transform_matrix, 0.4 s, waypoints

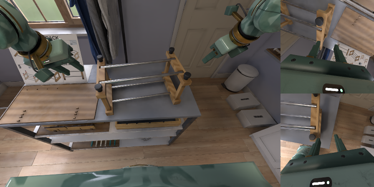R 493 -312 316, 43 4 -90, 40 -90 15, 45. L 448 223 315, 39 -14 -91, -11 97 -20, 45. Base. Camera 123 -4 595, 59 -3 -81, -5 -100 0
right matrix: 0.810 0.399 0.430 0.493 0.423 -0.905 0.043 -0.312 0.406 0.148 -0.902 0.316; gripper: 0.045
left matrix: -0.913 -0.112 0.393 0.448 -0.180 0.973 -0.141 0.223 -0.366 -0.200 -0.909 0.315; gripper: 0.045
base: 0.000 0.000 0.000

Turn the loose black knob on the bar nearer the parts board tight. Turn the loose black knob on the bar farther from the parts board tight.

done
